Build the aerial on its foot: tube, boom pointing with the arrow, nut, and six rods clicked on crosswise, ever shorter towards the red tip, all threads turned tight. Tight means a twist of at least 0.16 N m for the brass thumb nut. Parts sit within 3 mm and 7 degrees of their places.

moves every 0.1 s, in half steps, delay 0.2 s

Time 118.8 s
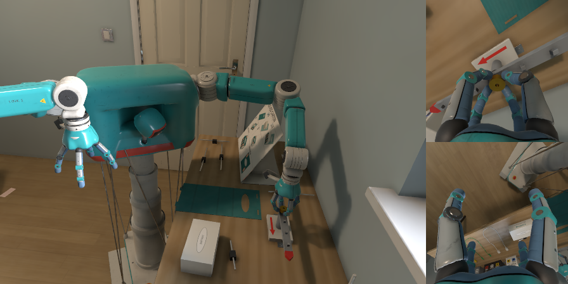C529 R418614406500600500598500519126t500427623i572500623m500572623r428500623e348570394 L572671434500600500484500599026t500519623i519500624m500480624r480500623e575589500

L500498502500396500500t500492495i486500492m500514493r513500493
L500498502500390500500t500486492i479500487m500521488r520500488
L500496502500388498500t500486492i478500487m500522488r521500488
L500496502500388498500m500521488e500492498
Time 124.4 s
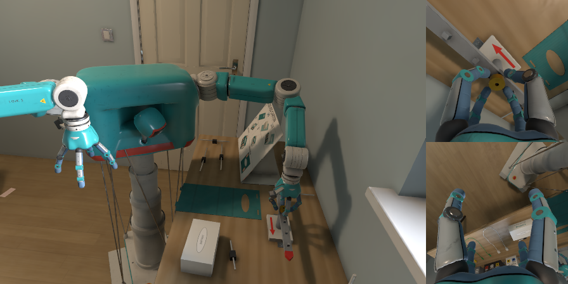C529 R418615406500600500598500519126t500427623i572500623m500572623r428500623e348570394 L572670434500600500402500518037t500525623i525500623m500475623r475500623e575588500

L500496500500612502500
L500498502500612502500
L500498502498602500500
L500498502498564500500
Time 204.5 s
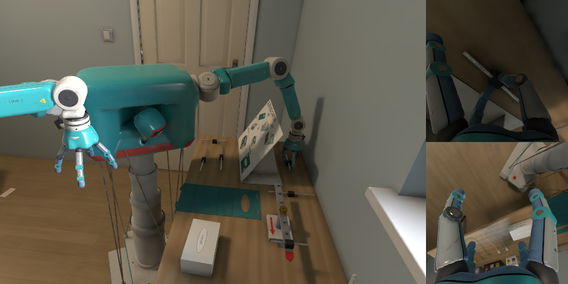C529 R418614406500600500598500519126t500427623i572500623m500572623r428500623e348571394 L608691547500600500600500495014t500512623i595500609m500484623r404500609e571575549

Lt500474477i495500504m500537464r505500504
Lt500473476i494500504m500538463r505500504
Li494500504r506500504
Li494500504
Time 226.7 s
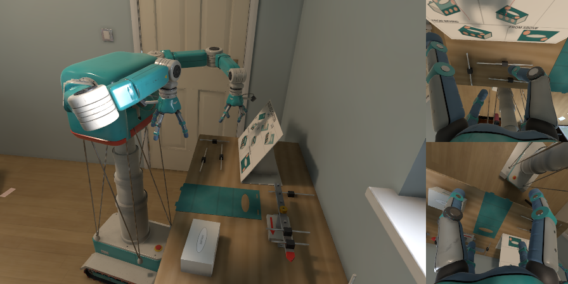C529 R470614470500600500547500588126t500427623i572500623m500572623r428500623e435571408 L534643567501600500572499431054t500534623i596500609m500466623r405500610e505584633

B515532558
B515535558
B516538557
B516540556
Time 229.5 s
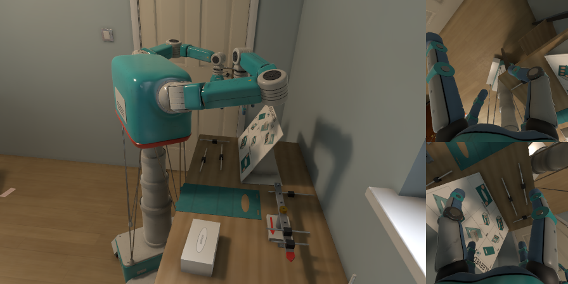C529 R534615533500600500473500596126t500427623i572500623m500572623r428500623e552571464 L513643647501600500600499500054t500534623i596500609m500466623r405500610e446584675

B473500499
B475497520
B487497515
hold
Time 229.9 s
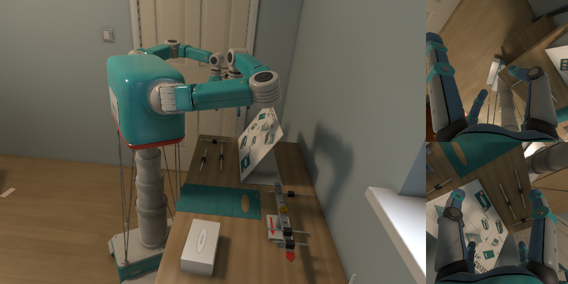C529 R527615528500600500475500597126t500427623i572500623m500572623r428500623e543571459 L508643642500600500600500498054t500534623i596500609m500466623r405500610e442584671

hold
hold
hold
hold
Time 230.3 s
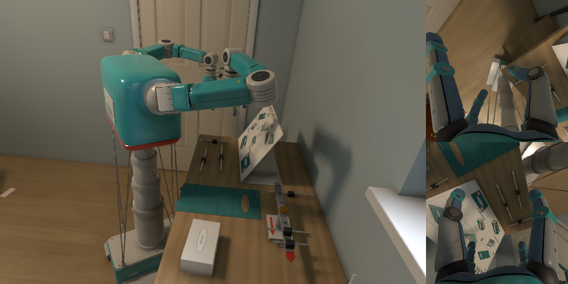C529 R524615530500600500472500596126t500427623i572500623m500572623r428500623e542571460 L503643643500600500600500501054t500534623i596500609m500466623r405500610e435584670

hold
hold
hold
hold
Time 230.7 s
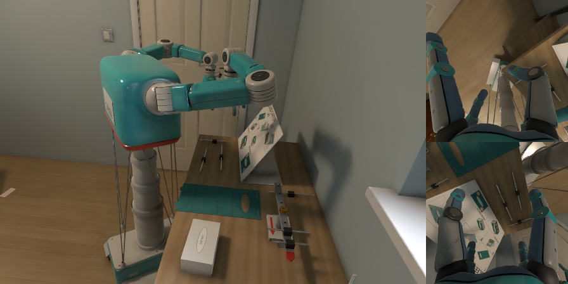C529 R524615529500600500472500596126t500427623i572500623m500572623r428500623e542571460 L502643643501600500600499501054t500534623i596500609m500466623r405500610e435584670

B500500500
Ri504500498r496500498
Ri511500494r489500495
Ri517500490r483500490
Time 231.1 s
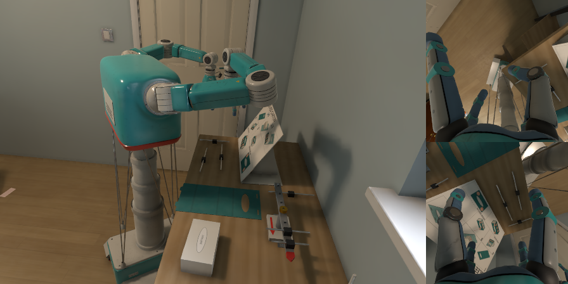C529 R523615529500600500472500596126t500427623i572500623m500572623r428500623e542571460 L502643643501600500600499501054t500534623i596500609m500466623r405500610e435584670

Ri516500491r484500490
Ri512500492r487500490
Ri508500494r491500494
Ri505500496
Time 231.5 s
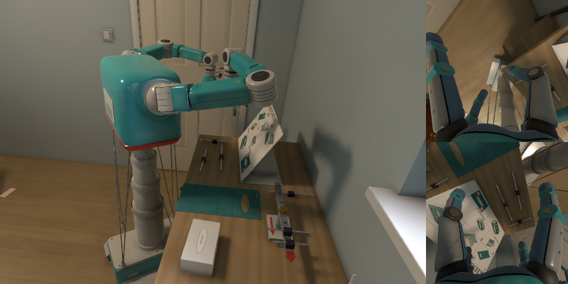C529 R523615529500600500472500596126t500427623i587500615m500572623r413500616e542571460 L502643643501600500600499501054t500534623i596500609m500466623r405500610e435584670

Ri503500497r497500498
R500498498t500503500i503500497m500497500
R507496493500502500500t500512500i502500498m500488500 L495498507
R519496485500508500500t500512500 L489498516
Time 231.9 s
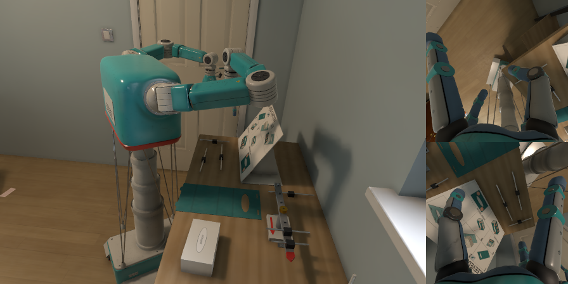C529 R523615529500600500472500596126t500427623i594500610m500572623r404500609e542571460 L502643643501600500600499501054t500534623i596500609m500466623r405500610e435584670

R532496477500524500500t500510499m500490499 L480496533
R542494469500544500500t500507499m500490499 L472496548
R546494467500566500500t500505500m500489500 L468498556
R544494467500584500500t500505500m500488500 L468498556
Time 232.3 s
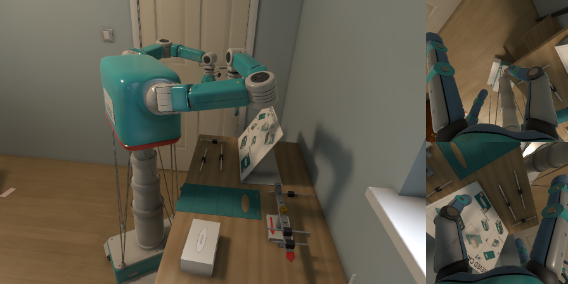C529 R528614526500600500480500598107t500440623i596500609m500560623r404500609e541571456 L500643647501600500600499501054t500534623i596500609m500466623r405500610e432584671

R542494469498592498500t500506500m500488500 L477496543500500502500
R541494470498594498500t500507500m500488500 L485496526
R541494470500594500500t500508500m500488500 L492498511
R541496470500596500500t500508500m500494500e486490477
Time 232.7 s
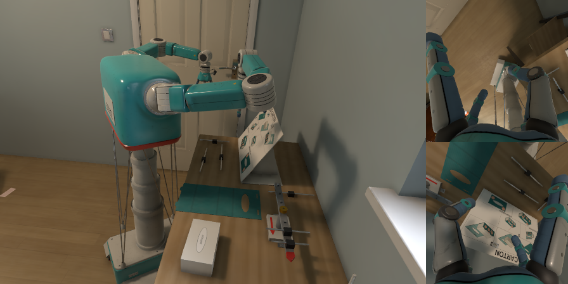C529 R538614519500600500539500592087t500447623i596500609m500547623r404500609e538570448 L494643659500600500600500501054t500534623i596500609m500466623r405500610e423583674

R540494470498594500500t500508500m500495500e486488477
R540494470498594500500t500509500m500496500
R539494472500596500500t500503500m500495499
R541494470500594498500t500514497i497500503m500478493r502500501
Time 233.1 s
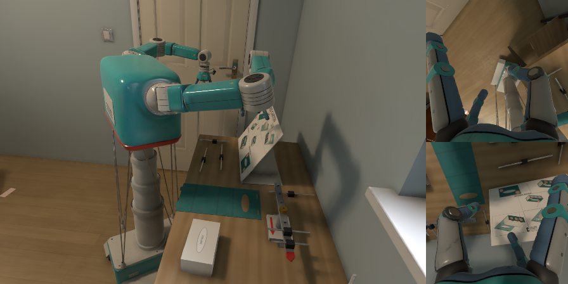C529 R548613513500600500590500543067t500457623i596500609m500537623r404500609e535568443 L493643660500600500600500501054t500534623i596500609m500466623r405500610e422583674

R541496470498594498500t500505500i501500500m500499500r500500499
R540496470498596500500t500502500m500500501r499500499
R540496470500594500500t500498501m500510503
R540496470500594500500e493492493
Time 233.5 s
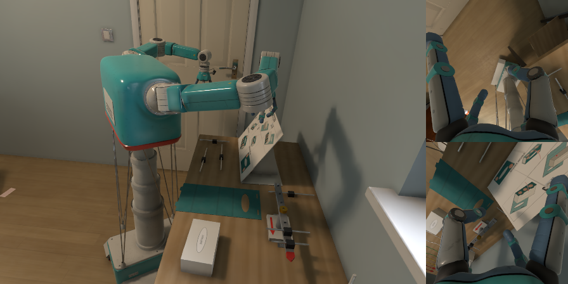C529 R557612507500600500596500472043t500468622i596500609m500524620r406500610e533567439 L493643660500600500600500501054t500534623i596500609m500466623r405500610e422583674

R540498470500596500500
R539500472498594498500
R544510469498590498500
R546516467500582500500
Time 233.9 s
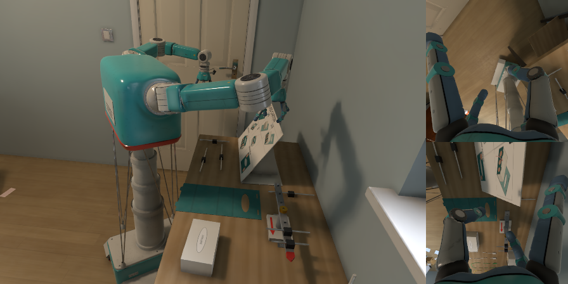C529 R566612501499600500553501415054t500466623i595500609m500533623r403500608e532566438 L493643660500600500600500501054t500534623i596500609m500466623r405500610e422583674

R549528464500560500500
R553540462500536500500
R551554464500516498500
R546564467
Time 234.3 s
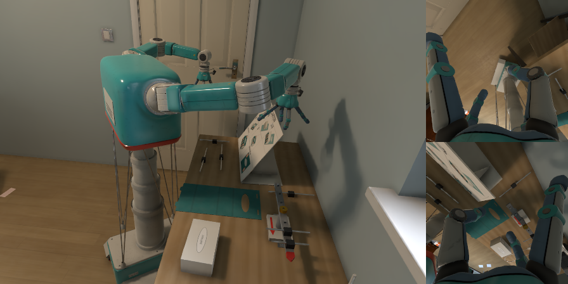C529 R577616494499600500496500400054t500466623i595500609m500534623r403500608e532568437 L493643660500600500600500501054t500534623i596500609m500466623r405500610e422583674

R538574470
R533582475e511526508
R528596480
R523604484
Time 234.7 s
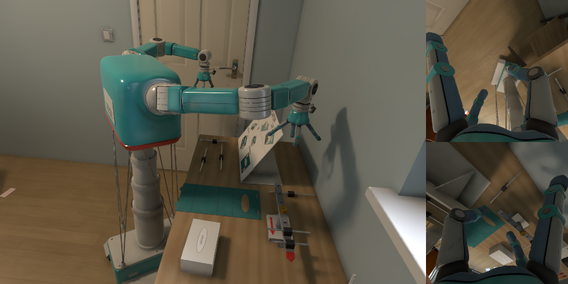C529 R588631486500600500489500401054t500466623i595500609m500534623r403500608e534574438 L493643660500600500600500501054t500534623i596500609m500466623r405500610e422583674

R517612485500500500500
R512612488
R507606493
R503598496
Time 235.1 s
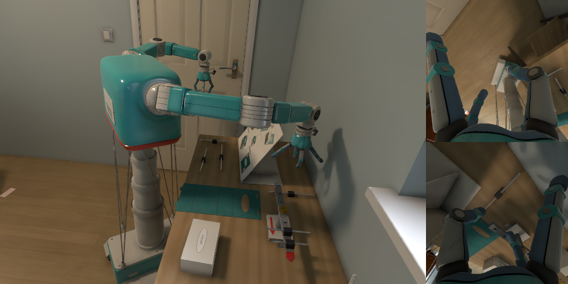C529 R593654483500600500489500401054t500466623i595500609m500534623r403500608e537584441 L493643660500600500600500501054t500534623i596500609m500466623r405500610e422583674

R500578498e509538520
R500560498
R498540498
R498524498
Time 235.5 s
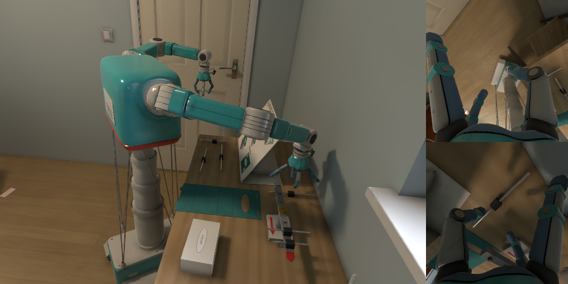C529 R595676482499600500489500401054t500466623i595500610m500534623r403500608e539595445 L493643660500600500600500501054t500534623i596500609m500466623r405500610e422583674

R498508500
hold
hold
hold
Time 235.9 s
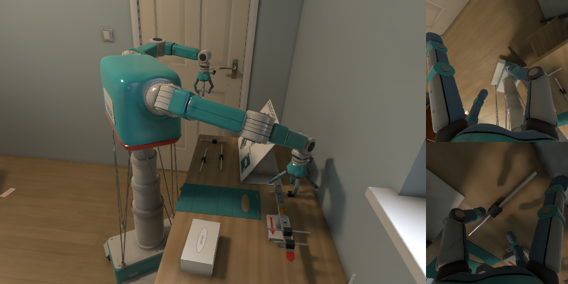C529 R595683482500600500489500401054t500466623i595500610m500534623r403500608e540598446 L493643660500600500600500501054t500534623i596500609m500466623r405500610e422583674

hold
R503502507500498500500t500504500i501500499m500495500
R506508511
R505512509500498500500t500504500m500495500
R501514506t500504500m500495500
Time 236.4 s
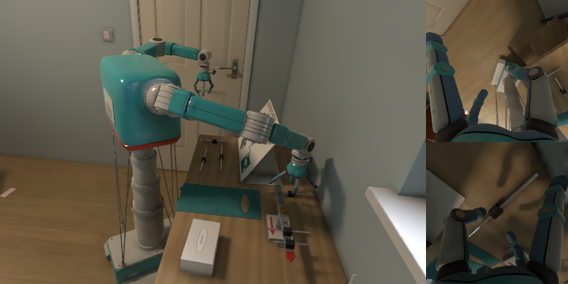C529 R595684483500600500490500400051t500468623i595500610m500532623r403500608e540599447 L493643660500600500600500501054t500534623i596500609m500466623r405500610e422583674

R500514502t500504500m500495500
R500516500t500504500m500495500
R500516500t500504501m500495500
R498516500t500504501m500495500
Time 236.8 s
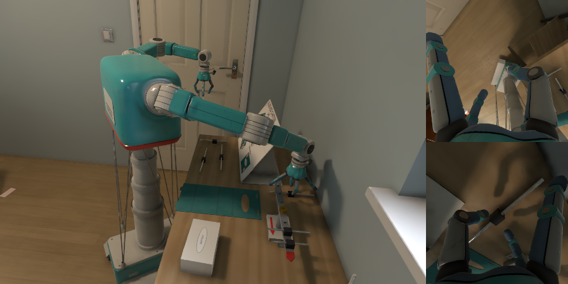C529 R596687484500600500491500400040t500473623i595500610m500526623r403500608e541601450 L493643660500600500600500501054t500534623i596500609m500466623r405500610e422583674

R498512498t500504500m500495500
R498510500t500506500m500495500
Rt500506500m500495500
Rt500505500m500495500
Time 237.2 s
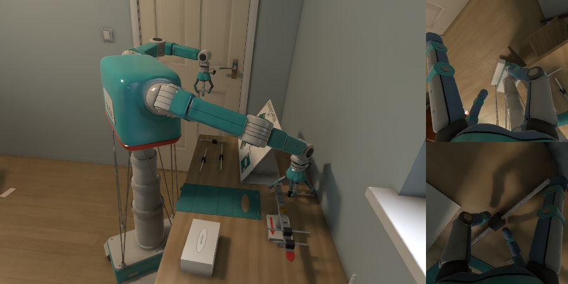C529 R596691484500600500491500400029t500478623i595500610m500521623r403500608e541604451 L493643660500600500600500501054t500534623i596500609m500466623r405500610e422583674

Rt500506500m500495500
Rt500506500m500494500
Rt500504500m500494500
Rt500512493i500500499m500481489r502500502
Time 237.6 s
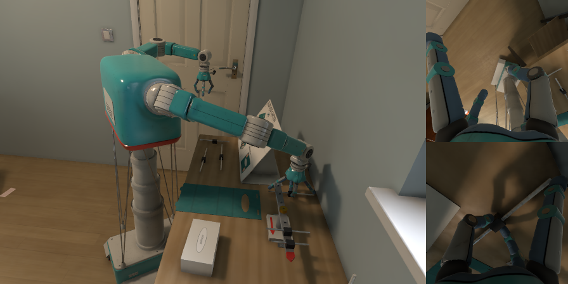C529 R596692484500600500491500400018t500484624i595500610m500516624r403500608e541605451 L493643660500600500600500501054t500534623i596500609m500466623r405500610e422583674

Rt500524482i498500502m500465471r505500504
Rt500532472i496500504m500458455r505500504
R498496500i495500504m500460458r505500504
R498486500t500532474i495500504m500459458r505500504
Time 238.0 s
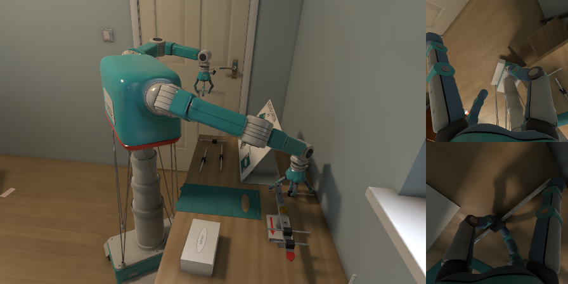C529 R596692484500600500491500400013t500486623i592500612m500513623r406500611e541605451 L493643660500600500600500501054t500534623i596500609m500466623r405500610e422583674

R498470498i495500504r505500504
R498448498t500531475r506500504
R497432495r506500504
R492428488
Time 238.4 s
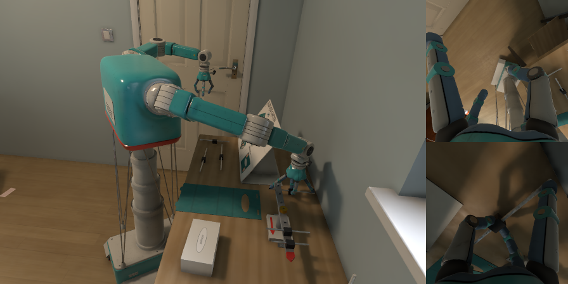C529 R596688484500600500491500400013t500487622i588500616m500513623r411500615e541603450 L493643660500600500600500501054t500534623i596500609m500466623r405500610e422583674

R489430484i497500502r506500504e492452472
R484438477500502500500
R481444470
R476454463
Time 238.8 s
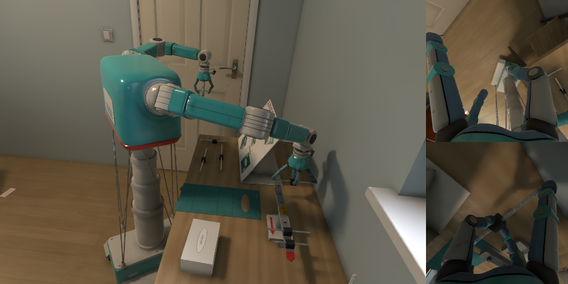C529 R594673481500600500491500400013t500487622i587500616m500513623r414500616e539593444 L493643660500600500600500501054t500534623i596500609m500466623r405500610e422583674

R472462459
R468470452500502500500
R465478445
R458488436
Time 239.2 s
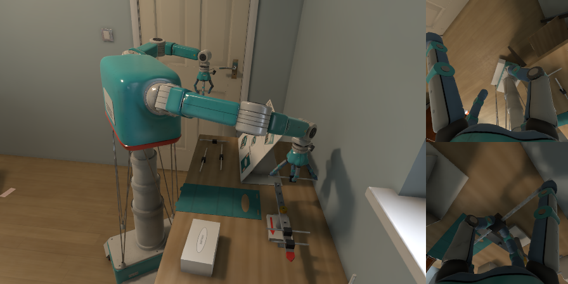C529 R589664473500600500490500401013t500487622i587500616m500513623r414500617e534586435 L493643660500600500600500501054t500534623i596500609m500466623r405500610e422583674

R451494427500502502500
R450498425
R451500427
R460504438
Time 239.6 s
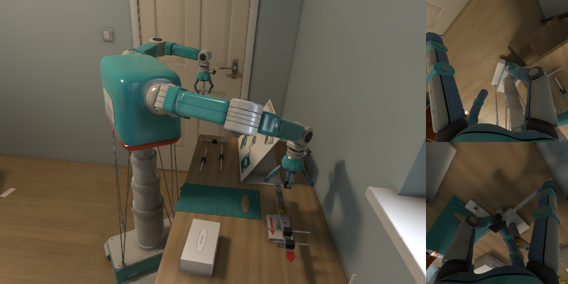C529 R580662458500600500488500401013t500487622i588500616m500513623r414500617e525580424 L493643660500600500600500501054t500534623i596500609m500466623r405500610e422583674

R470508452500502500500
R481510470
R489510484
hold
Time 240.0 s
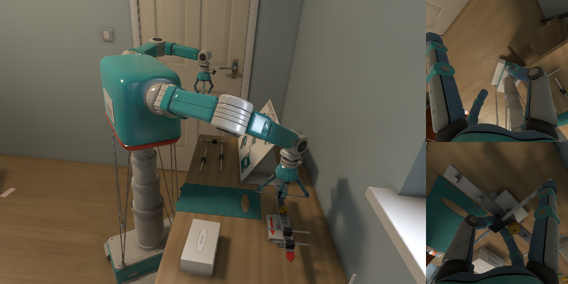C529 R572663446500600500487500401013t500487622i588500616m500513623r414500617e516576417 L493643660500600500600500501054t500534623i596500609m500466623r405500610e422583674

hold
hold
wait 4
R502500502
R506502503500498500500
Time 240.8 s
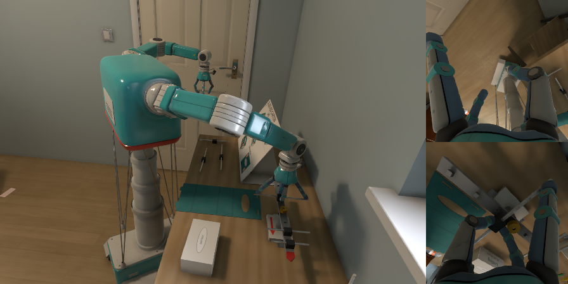C529 R571665444500600500487500401013t500487622i588500616m500513623r414500617e515576416 L493643660500600500600500501054t500534623i596500609m500466623r405500610e422583674

R507502505500496500500
R505502505m500458456r504500502
R506502503
R504502503500498498500
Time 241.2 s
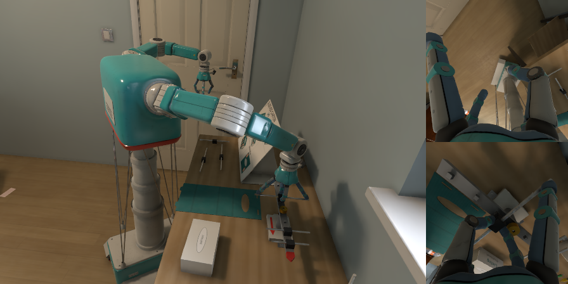C529 R572665445500600500489499401013t500487622i588500616m500513623r414500617e517577417 L493643660500600500600500501054t500534623i596500609m500466623r405500610e422583674

R500504502m500458457r506500503
R498504500
R498506500
R498508500
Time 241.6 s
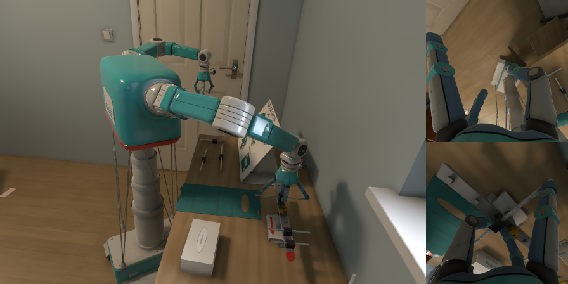C529 R573667446501600500490500400013t500487622i587500616m500513623r414500617e517577417 L493643660500600500600500501054t500534623i596500609m500466623r405500610e422583674

R498510500
R500508500
R500504498
R498500498
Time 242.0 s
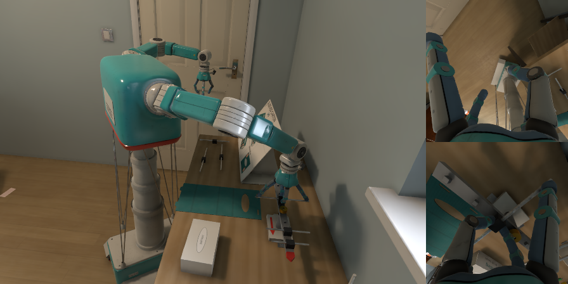C529 R573669446500600500490500400013t500487622i588500616m500513623r415500617e518578417 L493643660500600500600500501054t500534623i596500609m500466623r405500610e422583674

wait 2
R498502498
R498506498
R498510498
R498514498
R498520498
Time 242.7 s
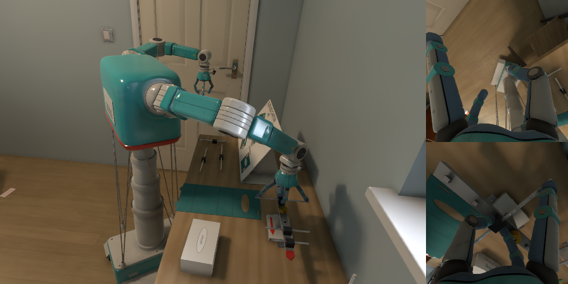C529 R573669446501600500490500400013t500487622i588500616m500513623r415500617e518579418 L493643660500600500600500501054t500534623i596500609m500466623r405500610e422583674

R496522497
R496526497
R496530497
R502500498500500500500
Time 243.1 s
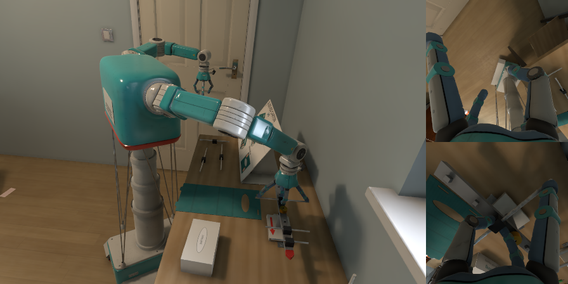C529 R574670446501600500490500401013t500487622i588500615m500513623r414500616e519579418 L492643660500600500600500501054t500534623i596500609m500466623r405500610e422583674

R498498498500500502500t500531474m500459458r506500503
R500504498
hold
hold
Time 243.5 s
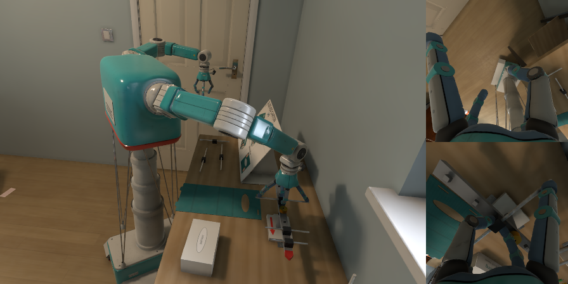C529 R574670446500600500490500401013t500487622i588500616m500513623r415500616e518579418 L493643660500600500600500501054t500534623i596500609m500466623r405500610e422583674

hold
R496498497
R496494497
R496492497
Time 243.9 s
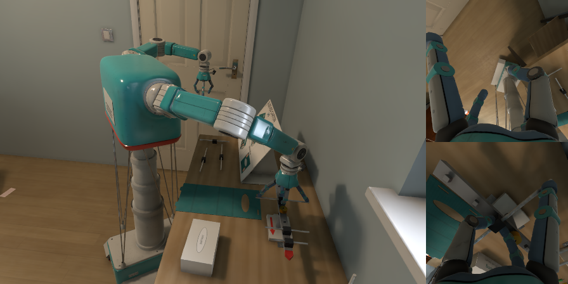C529 R574670446501600500490500401013t500487622i588500616m500513623r415500616e519579418 L493643660500600500600500501054t500534623i596500609m500466623r405500610e422583674

R498492500
R498492500
hold
R498492500502500500500
hold
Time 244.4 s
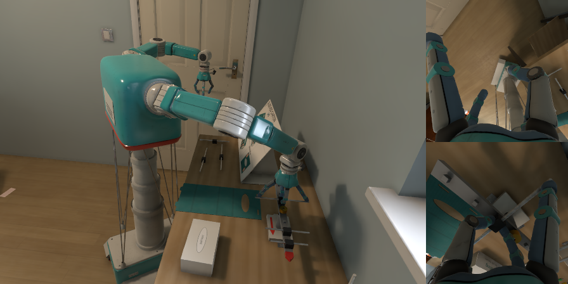C529 R573669446500600500490500401013t500487622i588500616m500513623r416500617e518579417 L493643660500600500600500501054t500534623i596500609m500466623r405500610e422583674

R498492500500500500500
Rt500525482i498500502m500465471r502500501
Rt500509495i499500501m500486493r501500500
Rt500499500i499500500m500501500r499500500
R498490500t500498500m500501500r499500500
R498490500t500497499i501500500m500502499
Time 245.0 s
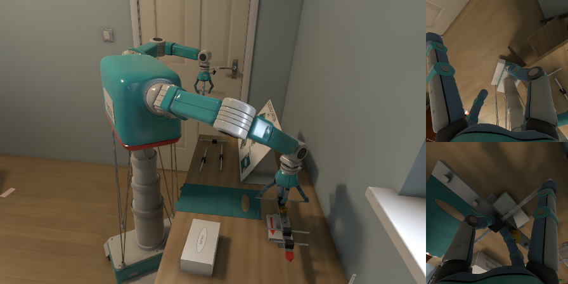C529 R573669446500600500490500400014t500487622i587500616m500514623r417500617e518579417 L493643660500600500600500501054t500534623i596500609m500466623r405500610e422583674

R498482500t500497499m500503499r501500500
R498472502t500488500i505500497m500513499r495500497
R492454509500498500500t500484501i507500495m500517500r491500494
R482442521500496500500i507500495r491500494
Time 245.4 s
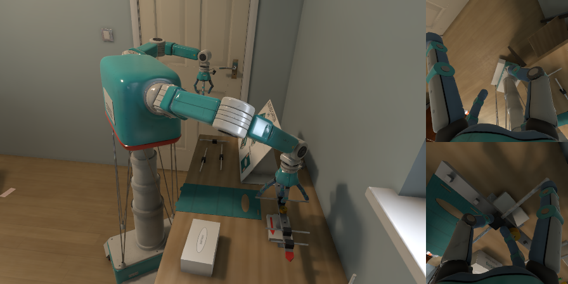C529 R573667446500600500490500401020t500483622i587500616m500517623r416500617e517578417 L493643660500600500600500501054t500534623i596500609m500466623r405500610e422583674

R462444542500488500500i505500496r494500496
R445454564500478500500t500497500r496500497
R434468578500464500500i503500498r497500498
R429480585500452502500
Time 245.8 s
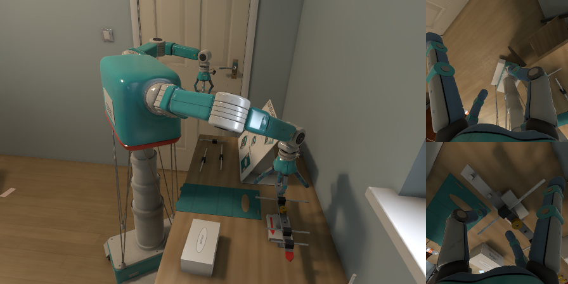C529 R569656451500600500495500400051t500468623i594500611m500532623r407500611e514573415 L493643660500600500600500501054t500534623i596500609m500466623r405500610e422583674

R426486589500440502500
R426492591502430500500
R426496591502426500500i502500498
R428498591502426500500
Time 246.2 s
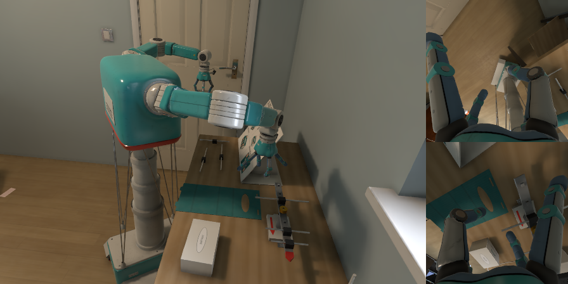C529 R554651469500600499530499405053t500466623i595500610m500533623r404500609e514572416 L493643660500600500600500501054t500534623i596500609m500466623r405500610e422583674

R431500594502424500500e555524544
R435504597500424502500e569530560
R443508600500426500500e574538577
R447512601502426500500
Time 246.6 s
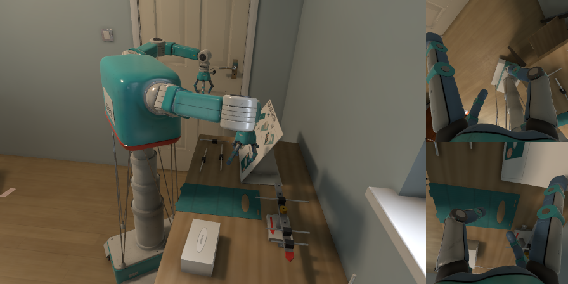C529 R538651490501600500577500436053t500466623i595500610m500533623r404500609e523576422 L493643660500600500600500501054t500534623i596500609m500466623r405500610e422583674

R452514603502426500500
R458514606500426500500
R464518607500424500500
R470522608502424500500
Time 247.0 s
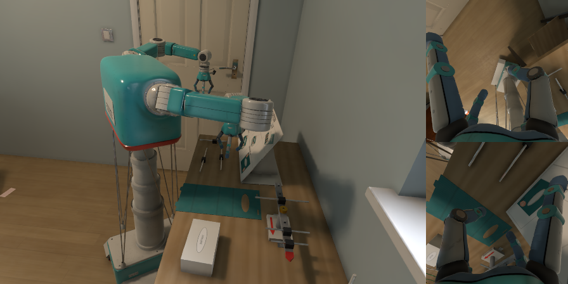C529 R526654512500600500599500489053t500466623i595500610m500533623r404500609e539585443 L493643660500600500600500501054t500534623i596500609m500466623r405500610e422583674

R475526609502426500500e520530623
R482528608502426500500e508522621
R486530609502424500500
R490532610502424498500
